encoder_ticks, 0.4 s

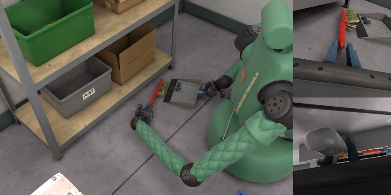R joints -65 45 -1 140 -30 -52 81, 242 -416 31, 64 -24 -73, 35 94 0, 22. L joints 39 8 -72 73 117 -53 92, 599 -321 33, -40 -88 -25, -91 41 0, 22. Torso joints 43. Camera 664 1032 1548, -2 -69 -73, -100 5 -2
1304,2554,2035,3640,1711,1455,2966,22,2490,2135,1234,2883,3376,1445,3091,22,43

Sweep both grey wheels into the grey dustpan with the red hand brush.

1302,2552,2037,3640,1707,1460,2969,47,2495,2127,1233,2864,3373,1439,3088,49,43
